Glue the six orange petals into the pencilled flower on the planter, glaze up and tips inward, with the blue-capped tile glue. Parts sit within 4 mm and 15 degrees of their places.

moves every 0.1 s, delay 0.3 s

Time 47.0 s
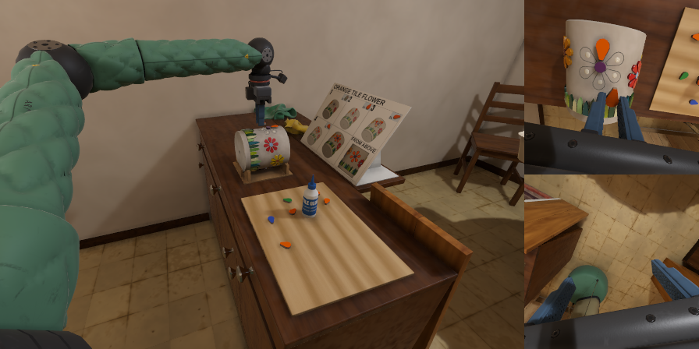C531 R677542298500600500587500451110e680511173 L497574461500600500532500405018e400519378 E530530

L499499499501500500497
L500500499500500500497
L499500500500500500497
L499499500500500500497
L499499499500500500497
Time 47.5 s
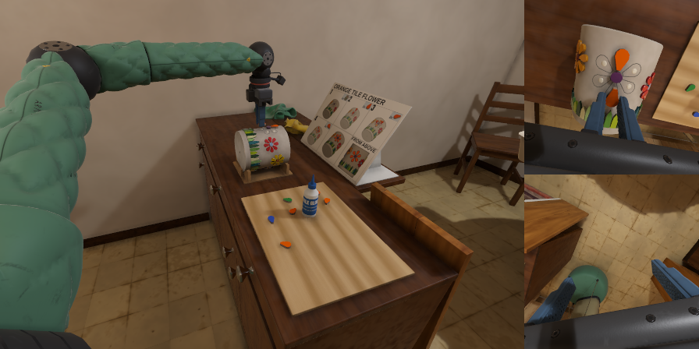C531 R677541298500600500587500451110e680511173 L497576463500600501535501406018e401519379 E530530

L499498498500500500497
L499498499500500500497
L499498499500500500497
hold
hold
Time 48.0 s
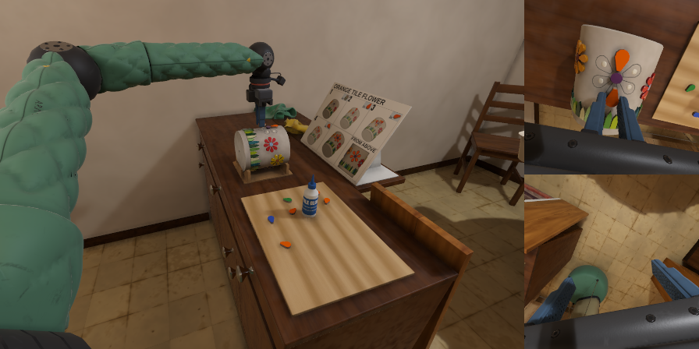C531 R677541298500600500587500451110e680511173 L497576463499600501535501406018e401519379 E530530

L499499499500500499497
L499499499500500499497
hold
hold
L500502499500500501497
L500506499500499501497
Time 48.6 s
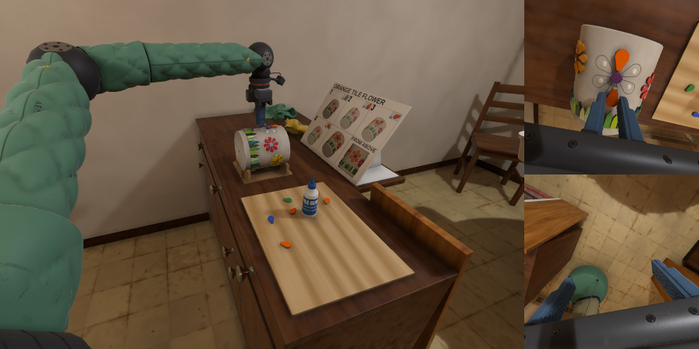C531 R677541298500600500587500451110e680511173 L497576463500600501535501406018e401520379 E530530

L499508499500498500500
L498508499500498500500
L499504499500498500500
L500501499
hold
